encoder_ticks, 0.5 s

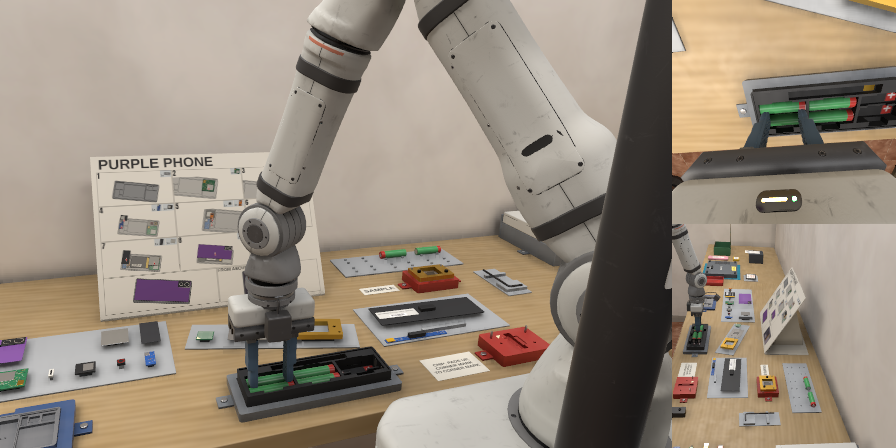R joints -42 32 128 1 21 41, 358 274 837, 0 0 -100, 2 -100 0, 40. Torso joints 502. Camera -317 445 1299, 89 -34 -32, -34 -94 5
1565,2408,3504,2056,2283,2514,40,502

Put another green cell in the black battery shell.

1615,2371,3499,2061,2321,2459,40,502
